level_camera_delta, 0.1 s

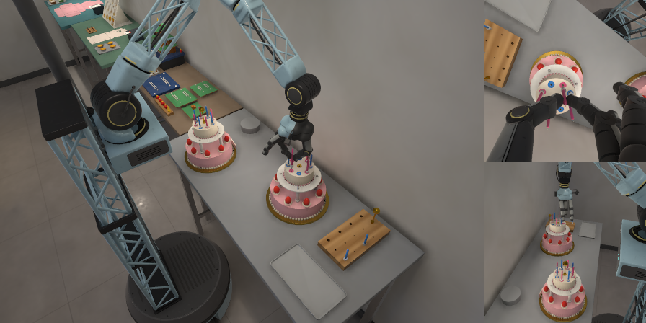R 125 786 839, -7 100 4, -87 -8 49, 2, tips 0 -15 175, 30 95 176, 0 10 177, -30 95 177. Camera 1075, -5 69 72, 100 8 0

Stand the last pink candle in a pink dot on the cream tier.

R499505499500500500498t500507498i500500500m500489495r500500500
